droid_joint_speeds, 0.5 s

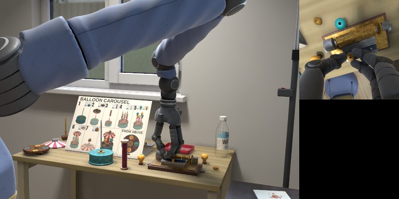R joints 122 41 -135 106 -61 17 -103, 760 -315 69, 1 1 -100, -29 -96 -1, 9, tips 0 -17 176, 15 16 178, -15 15 177. Torso joints 453. Camera -419 -803 446, 89 43 -14, 43 -90 2

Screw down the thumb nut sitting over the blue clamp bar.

[-0.11, 0.06, 0.18, -0.02, -0.15, -0.07, 1.77, 1.00, 0.000, 0.000, 0.000, 0.000, 0.000, 0.000, 0.000, 0.000, 0.000, 0.003]
